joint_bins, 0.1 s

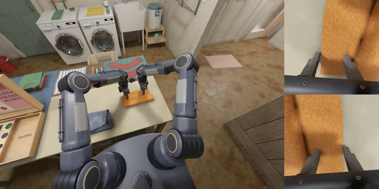R joints 13 60 25 80 -51 58 -55, 547 -171 839, -5 0 -100, 100 0 -5, 50. L joints -14 71 15 68 -38 58 -35, 540 -25 839, -5 0 -100, -99 -15 5, 50. Torso joints 554. Base. Head -16 56. Camera 43 -21 1556, 54 -16 -83, -28 -96 0

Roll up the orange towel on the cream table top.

128 129 128 128 128 127 128 116 128 128 128 128 128 128 128 115 128 128 128 128 128 128
